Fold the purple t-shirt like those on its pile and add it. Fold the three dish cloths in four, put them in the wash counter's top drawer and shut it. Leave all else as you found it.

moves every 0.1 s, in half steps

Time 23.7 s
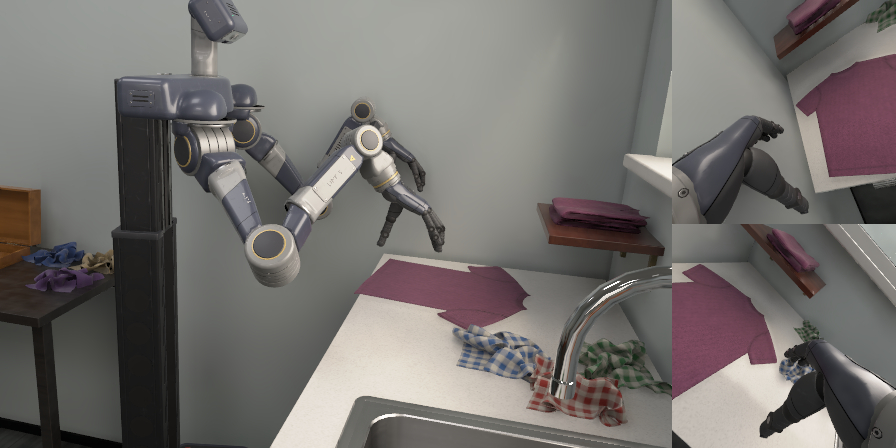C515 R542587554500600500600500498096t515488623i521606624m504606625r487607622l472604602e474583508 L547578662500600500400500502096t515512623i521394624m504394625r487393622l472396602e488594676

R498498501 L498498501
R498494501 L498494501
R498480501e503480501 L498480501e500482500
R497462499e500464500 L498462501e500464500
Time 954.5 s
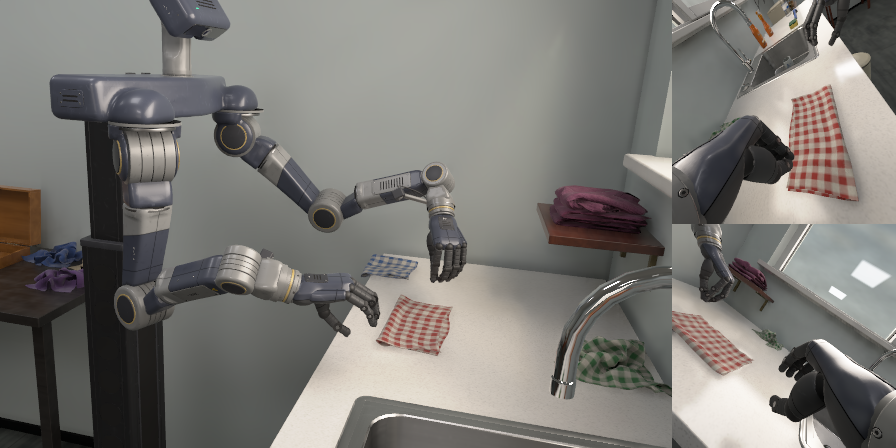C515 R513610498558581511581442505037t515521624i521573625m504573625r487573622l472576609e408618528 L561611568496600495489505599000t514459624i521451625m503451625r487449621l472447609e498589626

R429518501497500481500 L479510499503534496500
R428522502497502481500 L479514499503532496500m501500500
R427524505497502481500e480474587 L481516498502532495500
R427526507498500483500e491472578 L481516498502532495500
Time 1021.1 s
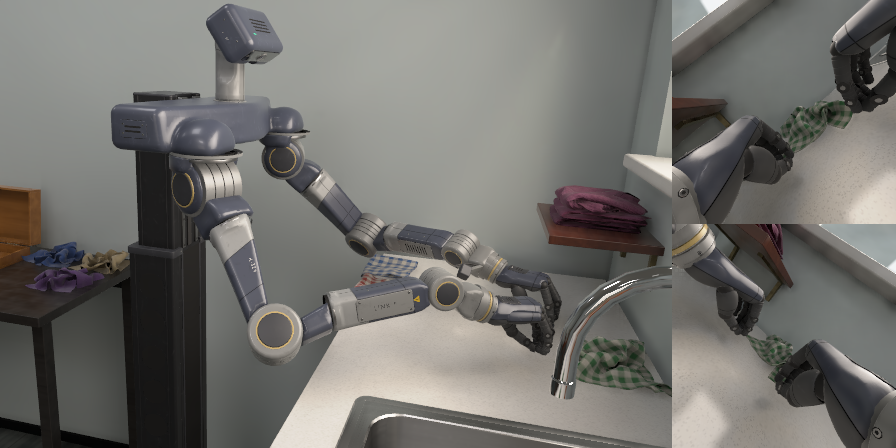C515 R600622509549587508585450514000t515544623i521554626m504549625r488551622l472553610e479608479 L617623539546585473427553543000t515457623i522447626m504451624r488449622l472447609e524604625

R521500501496502500500 L523500493504498498500t500498500
R524498499495502498500 L527500491504498498500i499503499
R524500499495504498500 L530498492504498498500
R524498499494504501500 L529498490504498498500
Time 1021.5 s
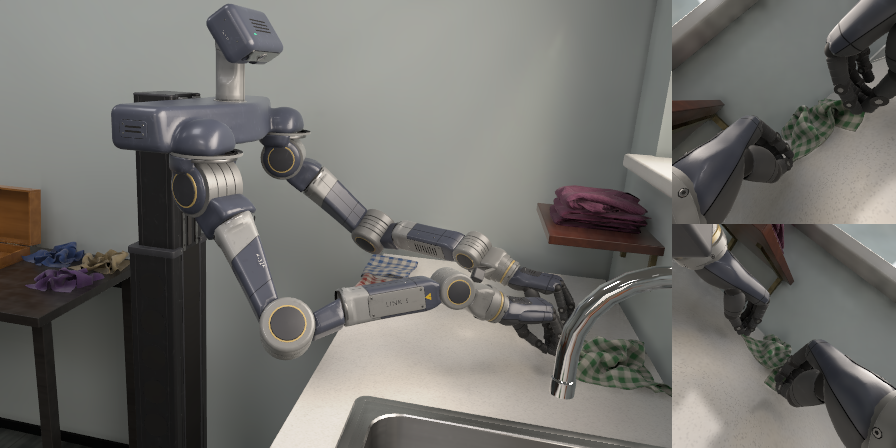C515 R606622509550587503586450514000t515544623i521554626m504549625r488551622l472553610e483606480 L624623537547585477427552543000t515457623i521447626m504451624r488449622l472447609e527600620

R522500500494504501500 L527498491504498498500
R522500500 L526500494
R521500498495502498500 L524500495502498499500
R520502499495502498500t500501499 L523502493504498498500
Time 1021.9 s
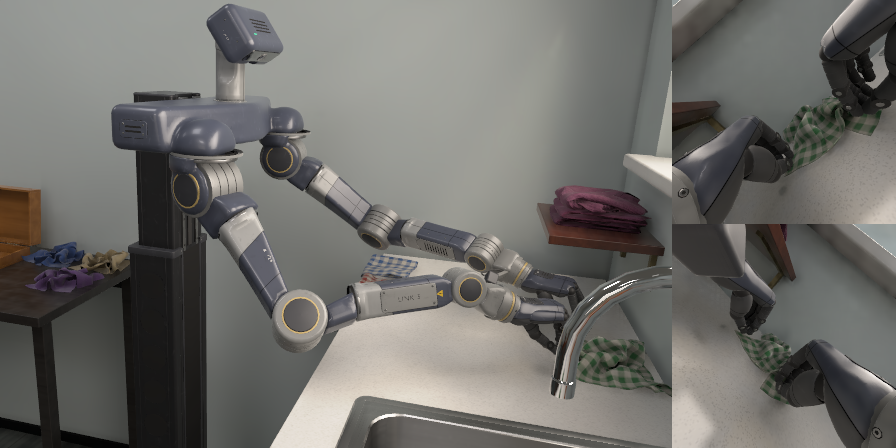C515 R611622508550587499586451515000t515544623i521554626m504549625r488551622l472553610e488603482 L630623536548585479426552543000t515457623i521447626m504451624r488449622l472447609e531595615

R517506498496504500500 L523506493504498498500
R517514498496504500500 L522510494502498499500
R515518499495502498500t500501500 L518514496502498499500
R511516499 L513512498i500502499m501500500
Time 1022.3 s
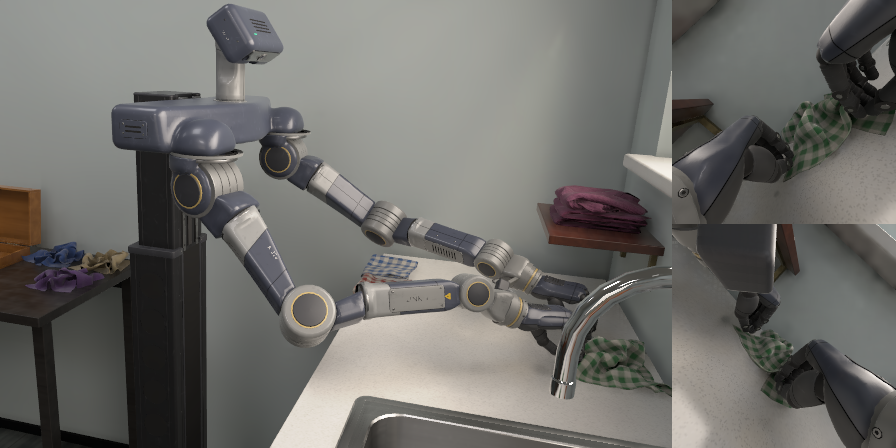C515 R615626507550587495586451515000t515543623i521553626m504549625r488551622l472553610e491602485 L635626534548586481426551543000t515457623i521447626m504451624r488449622l472447609e533592609

R504510500497502499500t501508498i499494498m501497499r500496500l500496500 L506508499
Rt503522490i499487494m501493496
R496500500500500500500t505533481i498479490m501490494 Li499503499m500503500r500502500l500501500
Rt506533480i498479489m501490494 Lt502484494i499510496m500507498r500504500l500504500
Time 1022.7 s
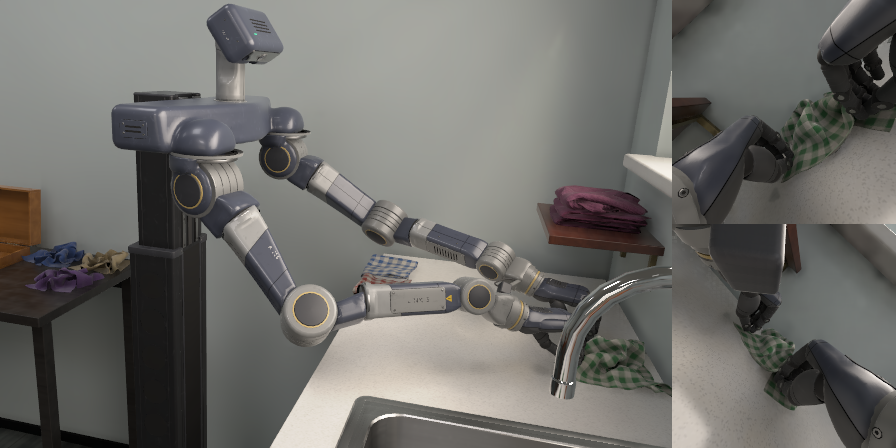C515 R615627507550586494586451515000t514550621i522553625m503548624r488547622l472549610e492602486 L636627534548585481426551543000t515457623i521447626m504451625r487450622l472448609e533591608

R498498501t506530481 Lt504471485i498517492m501510496
Rt506528482 Lt505465479i498521489m501511494
hold
Rm501490495 Lt503476486i495515493m499506496r500496500l500496500
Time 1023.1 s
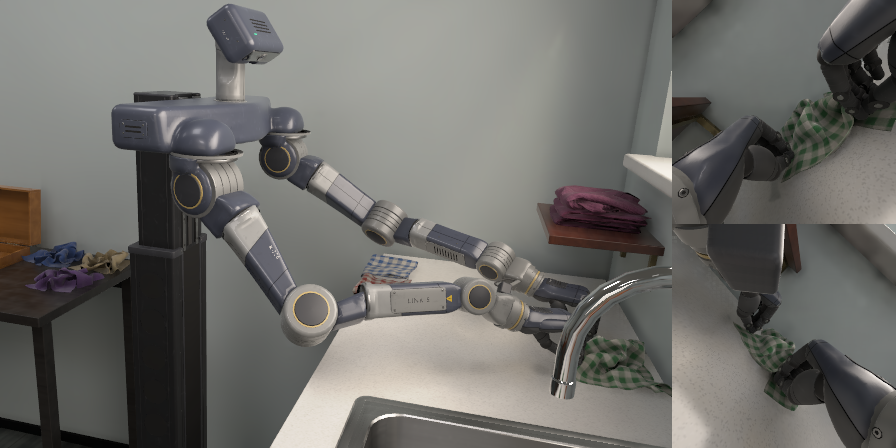C515 R616627507550586494586451515000t515550621i522553625m504548624r488547622l472549610e492602486 L636627534548585481426551543000t515451622i522448625m504453625r488453622l472451609e533591608

L496498500t502484491i498511495m499503497
Lt501493496i500508497m499501499r500497500
Lt501501499i502504499m500499500
Lt500505500i500501500m500498501
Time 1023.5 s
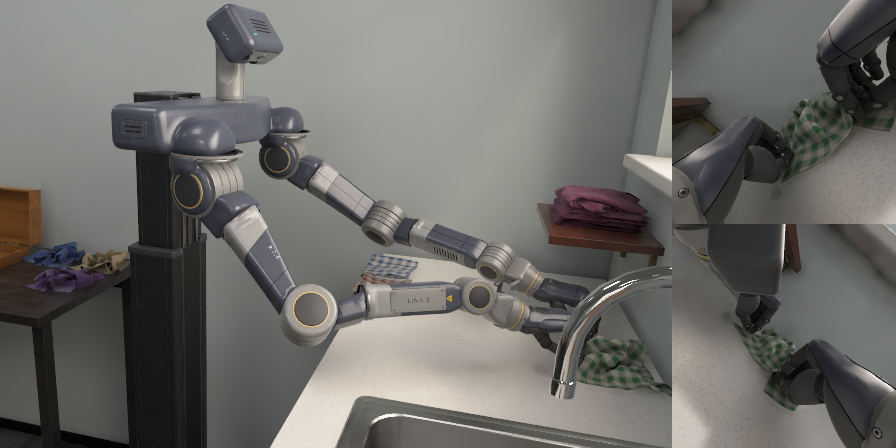C515 R616627507550586494586451515000t514551621i522553625m503547624r488547622l472549610e492602486 L636627534548585481426551543000t514453621i522446626m503451624r488449622l472447609e533591608

Lt500505500i500501500
hold
L496500502
L496504502t499500501
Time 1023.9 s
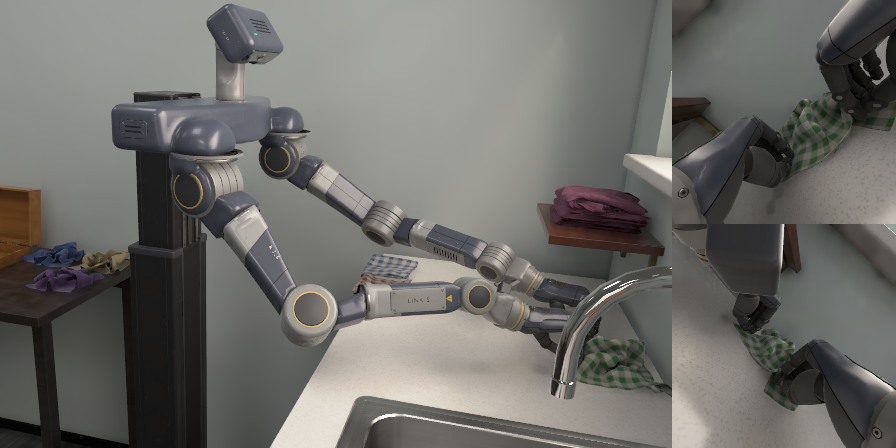C515 R616627507550586494586451515000t514551621i522553625m503547624r488547622l472549610e492602486 L636627534548585481426551543000t514457621i522447626m503450625r488449622l472447609e533591608

L496504502
L496504500t501486495i499508496m501507498r500504500l500503500
L496504502t504473486i498516492m501511495l501504500
L496504502t506467481i498520490m502513494
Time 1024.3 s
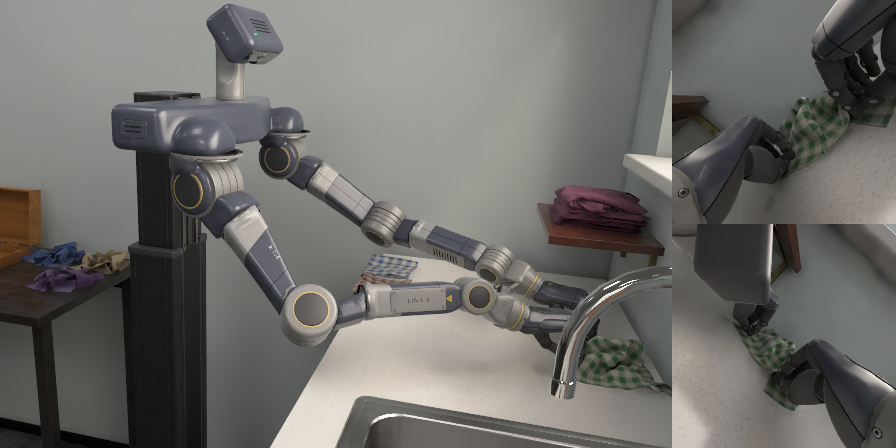C515 R616627507550586494586451515000t514551621i522553625m503547624r488547622l472549610e492602486 L635629534549585481426552543000t515445617i524454623m503454624r487453622l472450609e532591607

Lt505472483i495517491
Lt504485491i497510495m501506497
Li499512494
Lt504486492i498513493m500506497
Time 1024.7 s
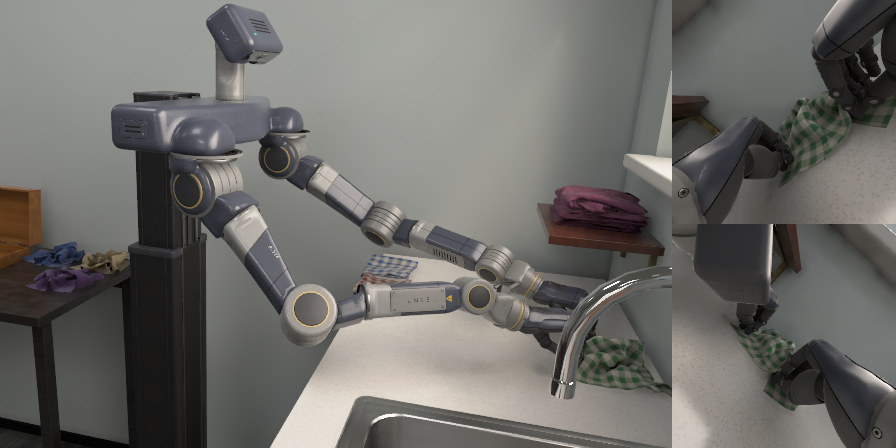C515 R616627507550586494586451515000t514551621i522553625m503547624r488547622l472549610e492602486 L635628534549585481426552543000t515438615i521454622m505460621r488453622l473451609e532591607

Lm500503499
hold
L498504501t504487491
L498506501
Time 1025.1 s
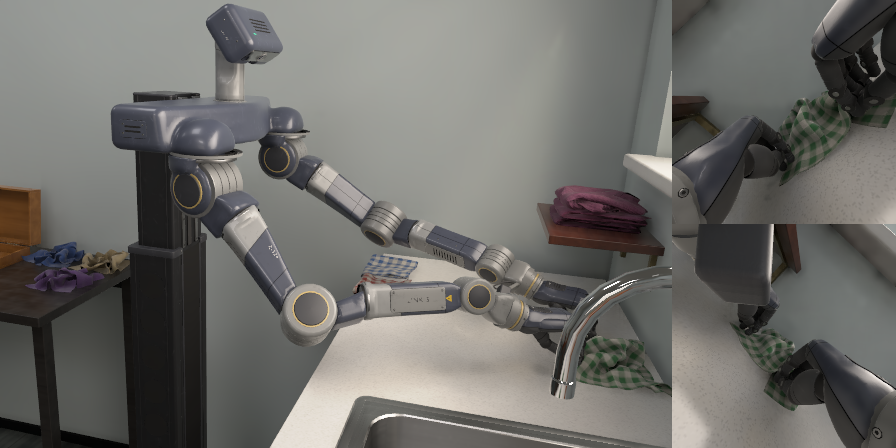C515 R615627507550586494586451515000t514551621i522553625m503547624r488547622l472549610e492602486 L635628534549585481426552543000t514437615i522454622m505459621r488453622l473451609e532591607

Lt505487491
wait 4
R498502501
R498504501
R498504501
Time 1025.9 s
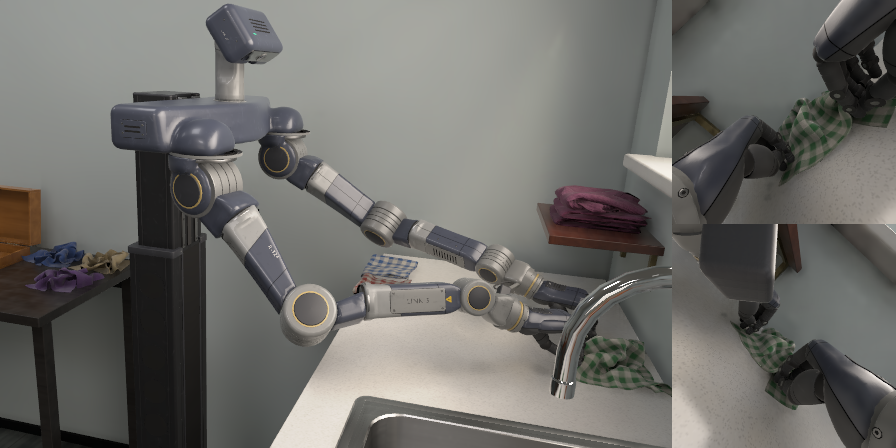C515 R615627507550586494586451515000t514551621i522553625m503547624r488547622l472549610e492602486 L635628534549585481426552543000t514437615i522454622m505459621r488453622l473451609e532591607

R498504501
R498504501
R498504501
hold
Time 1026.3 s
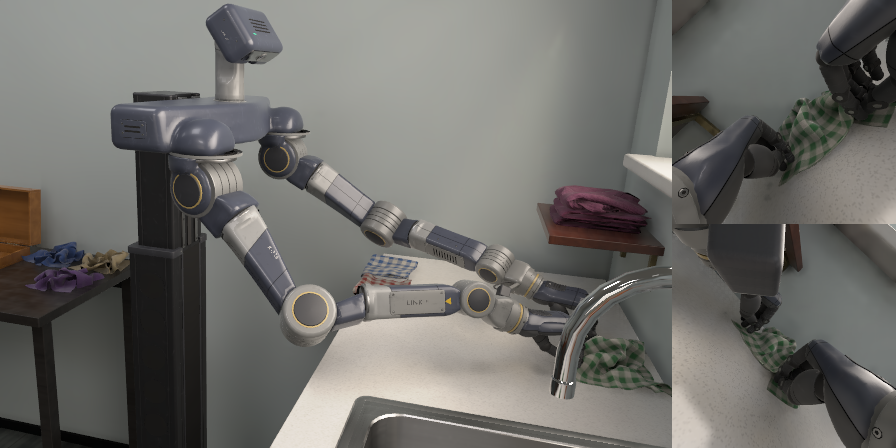C515 R615628507550586494586451515000t514551621i522553625m503547624r488547622l472549610e492602486 L635628534549585481426552543000t514437615i522454622m505459621r488453622l473451609e532591607

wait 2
R498500501
R498502501
R498504501
R498504501
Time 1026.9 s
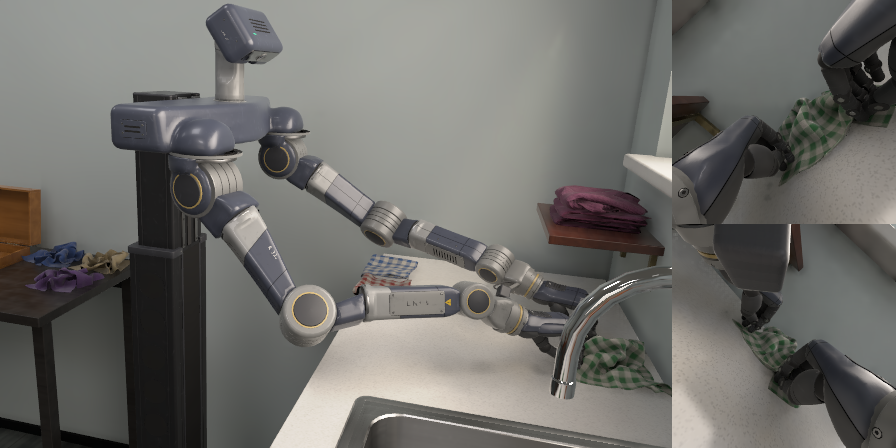C515 R615629507550586494586451515000t514551621i522553625m503547624r488547622l472549610e492602486 L635628534549585481426552543000t514437615i522454622m505459621r488453622l473451609e532591607

R498504501
R498506501
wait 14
R498508501 L495508503
R496506500 L493508504
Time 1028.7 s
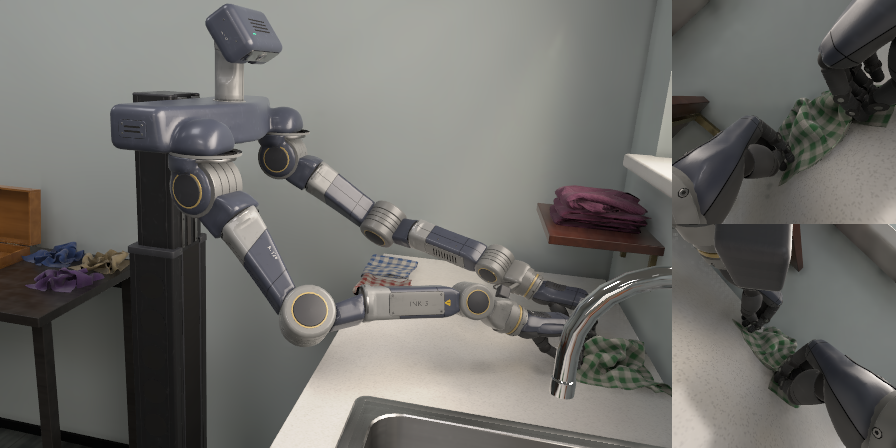C515 R615629507551586494586451515000t514551621i522553625m503547624r488547622l472549610e492602486 L635628534549585481426552543000t514437615i522454622m505459622r488453622l473451609e532591607

R494506501 L487508506
R491508500 L483508511
R486508498t506527483 L478508513
R481508498 L472508516
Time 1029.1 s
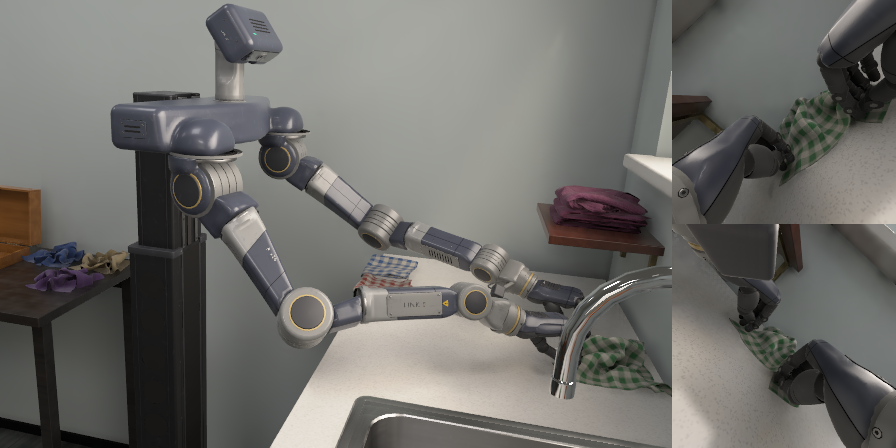C515 R614629507551586494586450515000t514551621i522553625m503548624r488547622l472549610e490603486 L632628535549585481426552543000t514437615i522454622m505459622r488453622l473451609e531595610

R481508498t506528483i497479490 L470508517
R479506499 L470508517
R479506497i497478489 L470508517501498502500
R480506496m502489495 L471508519
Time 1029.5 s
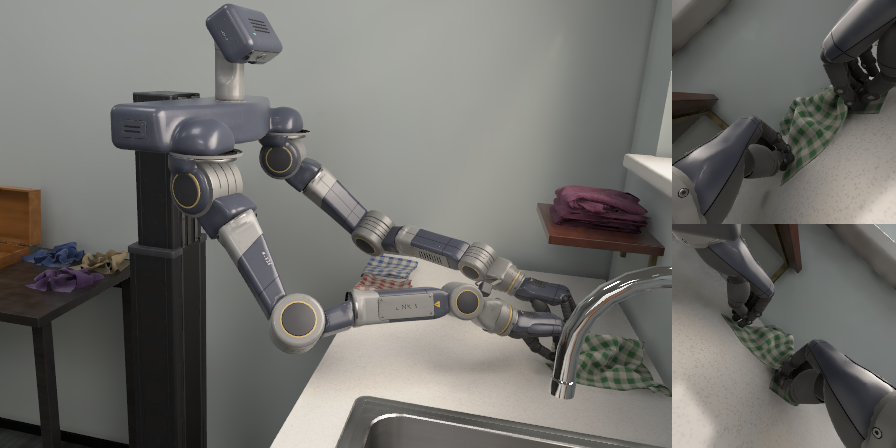C515 R610629507551586494586450515000t514551621i522554626m503548625r488547622l472549610e487606485 L626628539549585481426552543000t514437615i522454622m504459622r488453622l473451609e527600616

R480506496t506528482 L471508519
R479508494i497477489m502489494 L472508520
R477508494 L473508522
R477508494 L474508524
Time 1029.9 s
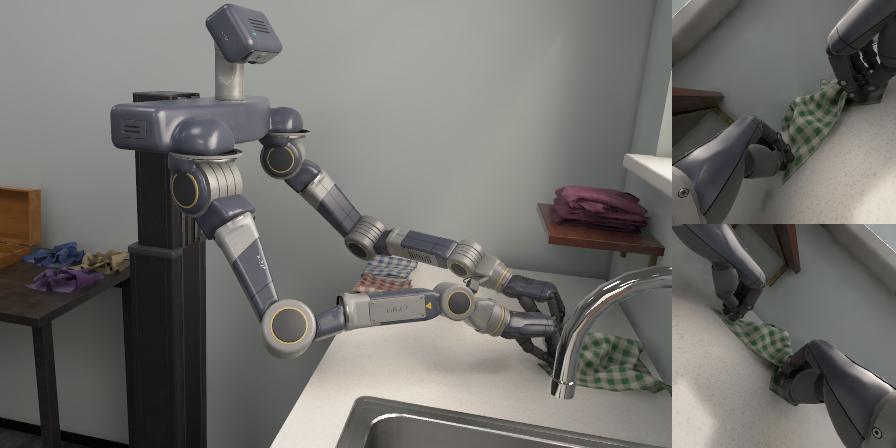C515 R606629506551586494585450515000t514552621i522553626m503548625r488547622l472549610e483608484 L621628543549585482426552543000t514437615i522454622m504459622r488453622l473451609e523605621

R478508491 L474508524
R479508493 L474508524
R477506494 L473508522
R476506496m502489494 L474508519
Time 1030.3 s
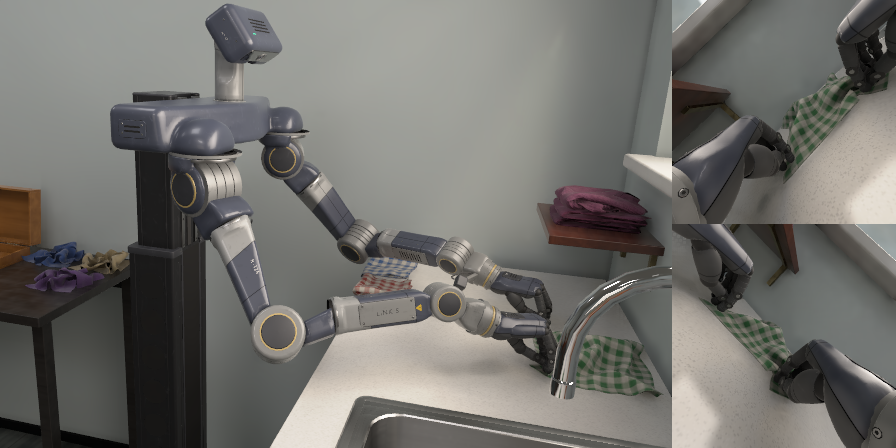C515 R602629504551586494586450515000t514553620i523553626m503548625r488547622l472549610e479611483 L616628547549585482426552543000t514437615i522454622m504459622r488453622l473451609e518609626

R476508496 L472508520
R474508497 L472508520
R474508497i496477489 L471508519
R475508499 L473508518
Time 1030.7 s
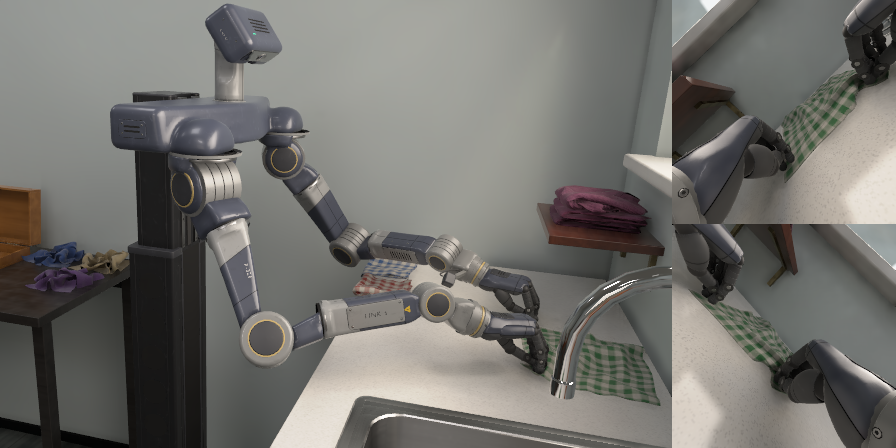C515 R597629504551586494585450515000t515553620i523553626m504548625r488547622l472549610e475613483 L610628551549585482426552543000t514437615i522454622m504459622r488453622l473451609e513613629

R478508500 L477508516
R482506500 L481508511
R487508500 L487508509
R491508500 L491508504
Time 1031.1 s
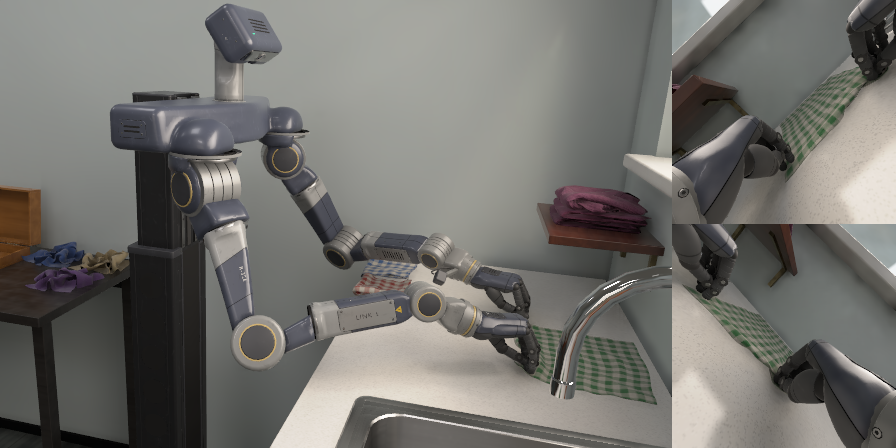C515 R594629504551586494585450515000t515553620i523553626m504548625r488547622l472549610e471615483 L606628554549585482426552543000t514437615i522454622m504459622r488453622l473451609e510615631

L495508503
hold
R497506499
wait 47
B495499500
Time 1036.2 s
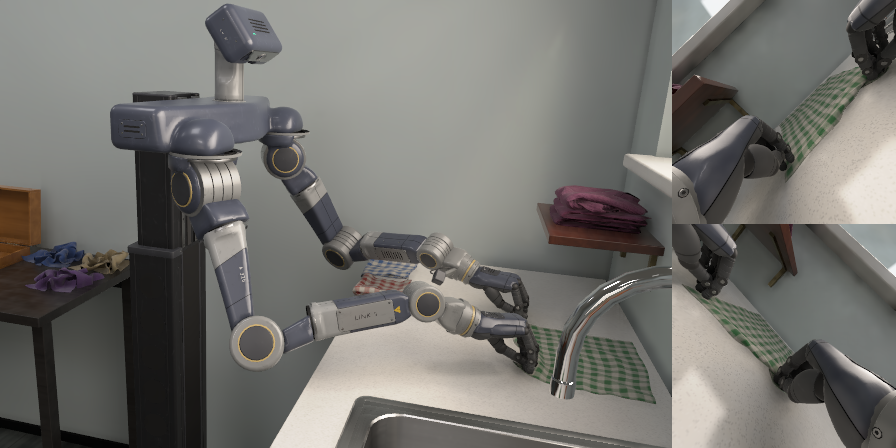C515 R593629504551586494586450515000t515553620i523553626m504548625r488547622l472549610e471615483 L606628554549585482426552543000t514437615i522454622m504459622r488453622l473451609e509615631

B483496500
B467493500
B455490500
L485506501 B449489500
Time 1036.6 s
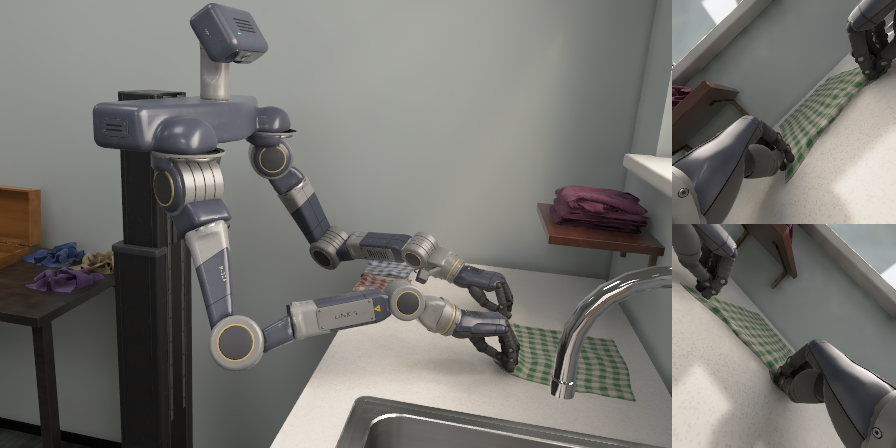C515 R581629504551586494586451515000t515553620i523553626m504548625r488547622l472549610e458615484 L594628554549585482426552543000t514437615i522454622m504458622r488453622l473451609e496615632

B451489500
B459491500
B473494500
hold
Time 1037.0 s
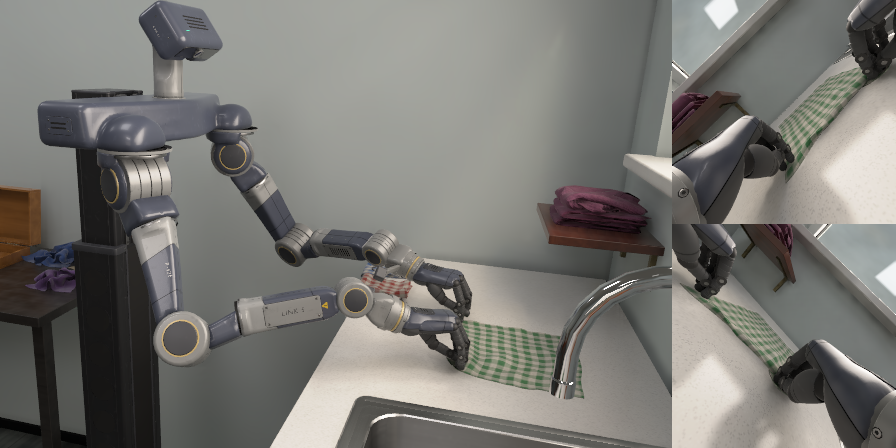C515 R561629504551586494586450515000t515553620i523553626m504547625r488547622l472549610e440615484 L573628555549585482426552543000t514437615i522454622m504459622r488453622l473451609e478615632

hold
hold
hold
hold
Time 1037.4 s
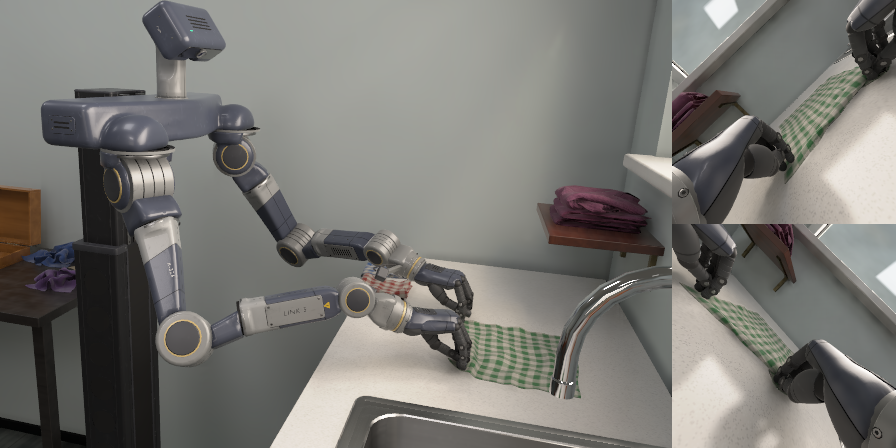C515 R563629504550586494586451515000t515553621i523553626m504547625r488547622l472549610e440615484 L575629555549585482426552543000t514437615i522454622m505459621r488453622l473451609e479615632

hold
hold
hold
R498500501500500500500 L498500501500500500500
hold
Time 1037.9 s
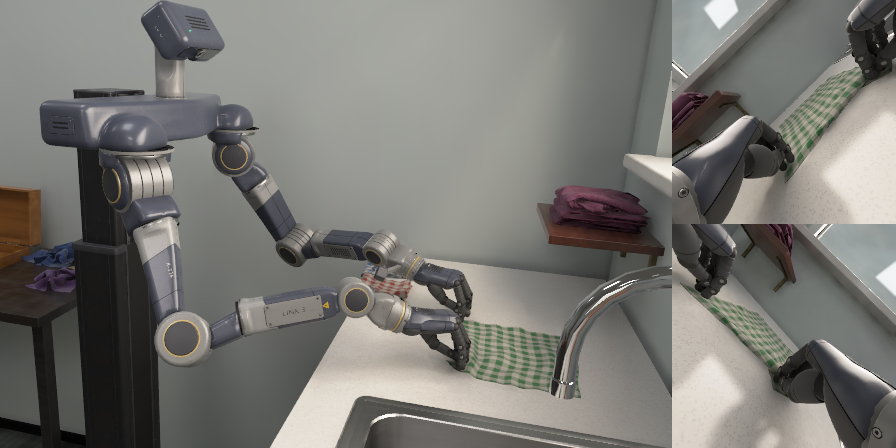C515 R562629504551586494586451515000t515553620i523553626m504547625r488547622l472549610e440615484 L575628555549585482426552543000t514437615i522454622m504459622r488453622l473451609e478615632

R496502500500498500500 L496502502
R488504499500494500500 L492504502
R480504501500490500500 L487504504
R476504501500486500500 L482504504
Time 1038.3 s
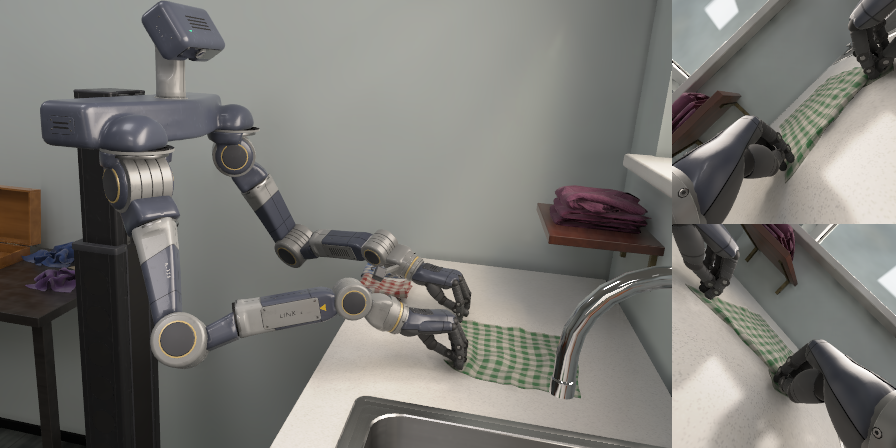C515 R560629504551586496585450519000t515553620i523553626m504547625r488547622l472549610e438615483 L574628555549585482426552543000t514437615i522454622m504459622r488453622l473451609e477616632

R471504501501484502500 L478506506
R469506500501482502500t505523486i496479490m501490494 L477506507
R469506500501480502500t504519489i497482492m501491495 L477506507
R469506500501480502500 L477506507
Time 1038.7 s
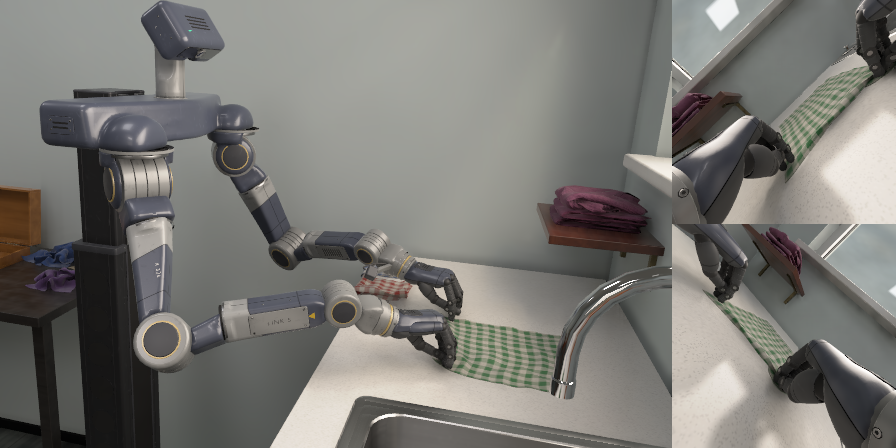C515 R555629505551586503581450529000t515552621i522554626m505548625r488547622l472549610e433613476 L569628556549585482426552543000t514437615i522454622m504459622r488453622l473451609e473618633

R469506500501480502500t503514493i498483493m500492496 L476506505
R469506500499480503500t503510496i501484494m501494497 L475508508
R467506501499480503500t502505499i500487496m501496498 L475508508
R468506502501480502500t501501500i498491497m500496498 L474506506
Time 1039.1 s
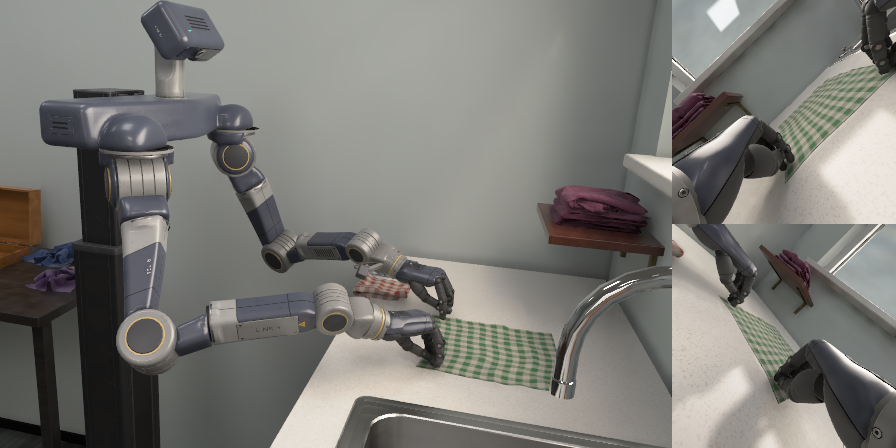C515 R548629505550586510576450541000t515551622i522555627m504548626r488547622l472549610e429610470 L565628557550585482426552543000t514437615i522454622m504459622r488453622l473451609e468621633

R468506502501480502500t501503499 L475506508
R469508500501478502500t501504498i499488496 L476506510
R469508500500478500500t501499500i498491497m501496498 L476508510
R469506500498480501500i498492497 L476508510
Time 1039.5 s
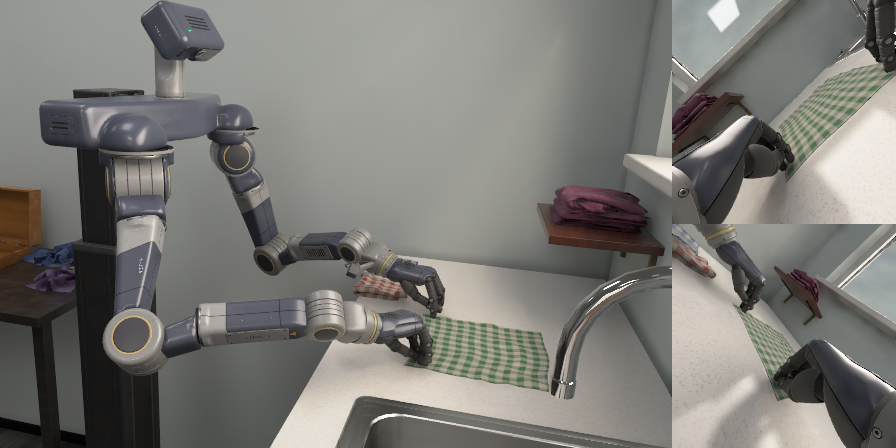C515 R542629505549585518569450552000t514551622i522555627m503549626r488547622l472549610e425609468 L560628559550585482426552543000t514437615i522454622m504458622r488453622l473451609e463623633

R471506501499482503500m501496498 L478508509
R478506500499484503500 L484506508
R485508501501490502500 L487506506
R489506501501494502500
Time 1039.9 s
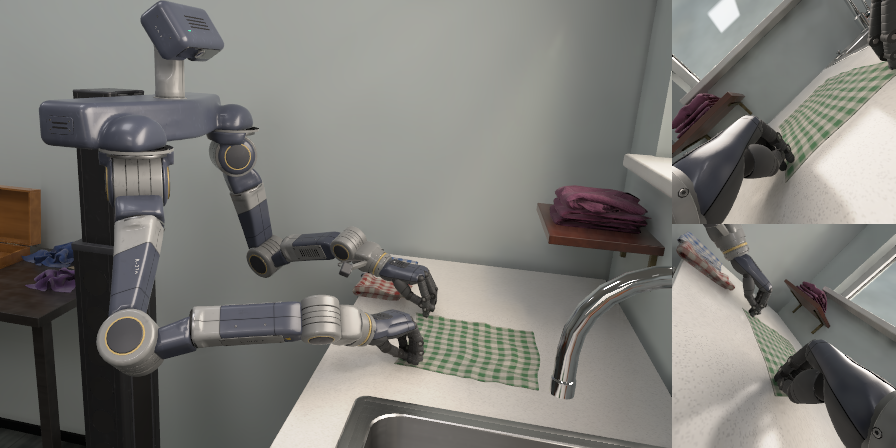C515 R538629505546585523563450559000t514550622i522555627m503549626r488547622l472549610e424609468 L556628560549585482426552543000t514437615i522454622m504459622r488453622l473451609e459624633

hold
L498506505
hold
hold
